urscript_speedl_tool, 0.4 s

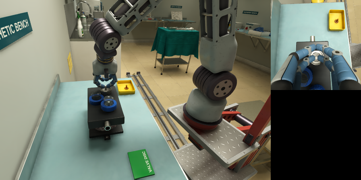R -118 317 593, -12 88 45, 97 0 26, 0, tips 18 -6 146, 18 7 146, -18 11 147, -18 -10 147. Base. Camera 490, 3 51 86, 100 -6 0

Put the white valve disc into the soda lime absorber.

speedl(in_tool([-0.004, -0.001, 0.007, 0.00, 0.00, 0.00]), a=5)
rq_move(227)
set_thumb([0.000, -0.031, 0.005])
set_index([0.000, 0.032, 0.004])
set_middle([0.000, 0.027, 0.005])
set_ring([0.000, -0.031, 0.005])
set_base([0.000, 0.000, 0.000])
